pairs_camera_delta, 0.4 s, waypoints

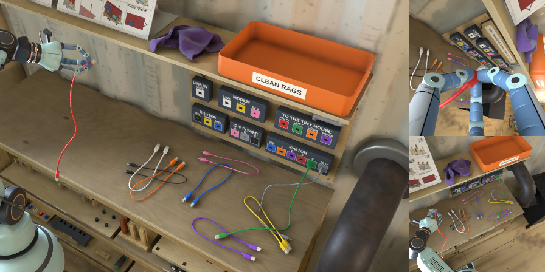R -377 -236 1320, 78 6 63, 63 4 -78, 8, tips 0 -13 146, 8 5 144, -13 6 147. Base. Camera 1298, 0 -72 -70

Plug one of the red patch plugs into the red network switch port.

position x=-1 y=-11 z=-17 rotation rx=+1.2 ry=+0.0 rz=-2.0 grip=-8 thumb thumb_x=+0 thumb_y=+9 thumb_z=-4 index index_x=-10 index_y=-6 index_z=-6 middle middle_x=+15 middle_y=-10 middle_z=-9 | base forward=+0 left=+0 turn_left=+0.0
